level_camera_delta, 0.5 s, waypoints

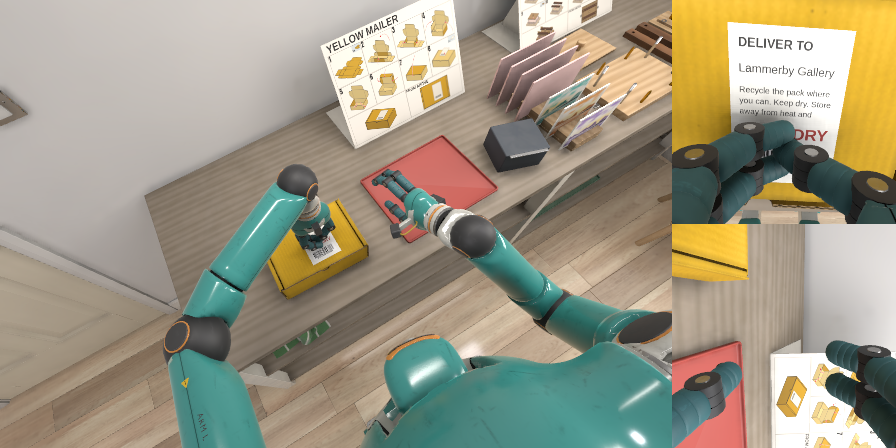R 44 631 408, -56 44 70, -26 -90 36, 53, tips 0 -36 145, 12 34 147, -12 35 146. L -119 713 338, 0 100 0, 88 0 48, 0, tips 0 2 143, 12 -2 145, -12 -2 145. Base. Camera 1609, -9 88 47, 99 11 0

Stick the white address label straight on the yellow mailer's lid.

R524495534502494501520t500491500i500510500m500510500 L512513479499500500500t500503501i500497501m500497501 B500500500
